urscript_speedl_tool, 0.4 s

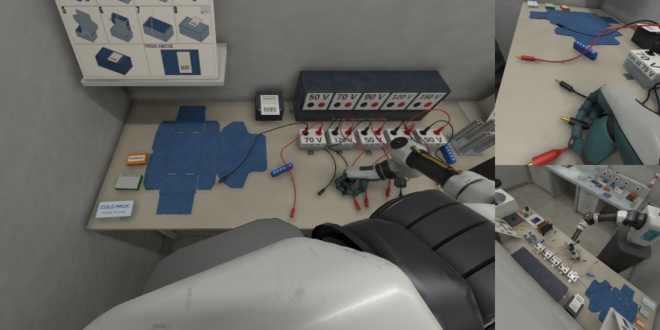R 352 716 287, -26 88 -39, -83 0 55, 0, tips 18 37 106, 19 57 108, 6 44 65, -10 40 58, -21 40 53. Base. Head -20 60. Camera 714, 0 87 49, 100 0 0

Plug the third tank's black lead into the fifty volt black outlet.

speedl(in_tool([0.138, 0.024, -0.129, 0.97, -0.18, -0.64]), a=5)
rq_move(255)
set_thumb([0.001, 0.000, -0.004])
set_index([0.000, -0.001, -0.001])
set_middle([0.000, 0.003, -0.004])
set_ring([-0.002, 0.004, -0.003])
set_little([0.000, 0.000, 0.000])
set_base([0.000, 0.000, 0.000])
set_head([0.00, 0.00])
